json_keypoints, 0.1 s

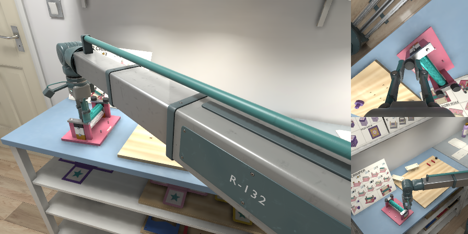R 731 -458 117, 1 0 -100, 83 -55 1, 24. Base. Camera 279 109 529, 17 -84 -52, -97 -23 5
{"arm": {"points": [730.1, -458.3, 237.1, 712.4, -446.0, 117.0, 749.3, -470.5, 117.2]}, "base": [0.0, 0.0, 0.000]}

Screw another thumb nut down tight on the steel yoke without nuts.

{"arm": {"points": [730.0, -457.8, 237.1, 724.5, -442.4, 117.0, 736.8, -474.0, 117.2]}}
